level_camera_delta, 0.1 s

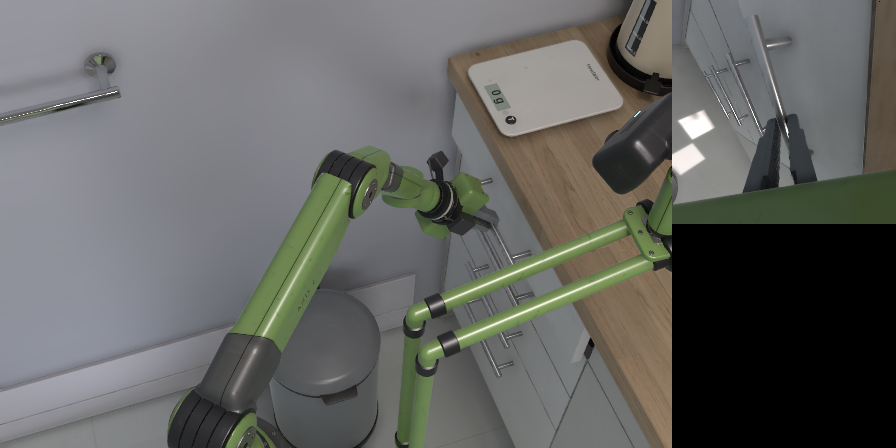R 233 1257 903, 67 71 21, 67 -71 21, 12. Camera 1289, -2 81 58, 100 2 0

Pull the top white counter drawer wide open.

R499501500500500500488
